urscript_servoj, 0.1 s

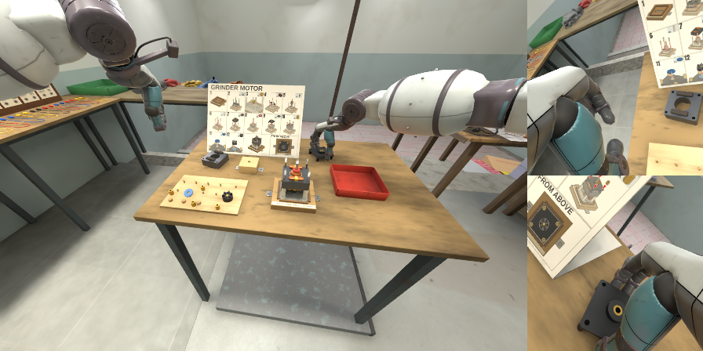R joints -38 143 62 77 94 -40 21, 963 -197 28, -1 0 -100, 93 36 -1, 78, tips 22 9 153, 34 107 155, 9 107 154. L joints 152 63 -98 116 71 -92 79, 724 331 220, 0 0 -100, -88 -48 0, 13, tips 24 -34 133, 26 -82 136, 9 -54 92. Torso joints 277. Base. Head 4 38. Camera 265 6 419, 79 6 -61, 7 -100 0
servoj([-0.6697, 2.4970, 1.0807, 1.3402, 1.6395, -0.6970, 0.3649]) # right
rq_move(88) # right
set_thumb([0.022, 0.009, 0.153]) # right
set_index([0.034, 0.107, 0.155]) # right
set_middle([0.009, 0.107, 0.154]) # right
servoj([2.6508, 1.1019, -1.7074, 2.0245, 1.2314, -1.6078, 1.3749]) # left
rq_move(226) # left
set_thumb([0.024, -0.034, 0.133]) # left
set_index([0.026, -0.082, 0.136]) # left
set_middle([0.009, -0.054, 0.092]) # left
set_torso([0.277])
set_base([0.000, 0.000, 0.0000])
set_head([0.0745, 0.6608])

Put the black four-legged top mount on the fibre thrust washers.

servoj([-0.6600, 2.4957, 1.0831, 1.3421, 1.6456, -0.7061, 0.3619]) # right
rq_move(120) # right
set_thumb([0.022, 0.018, 0.153]) # right
set_index([0.034, 0.103, 0.155]) # right
set_middle([0.009, 0.101, 0.154]) # right
servoj([2.6511, 1.1027, -1.7072, 2.0254, 1.2315, -1.6081, 1.3750]) # left
set_base([0.000, 0.000, -0.0002])
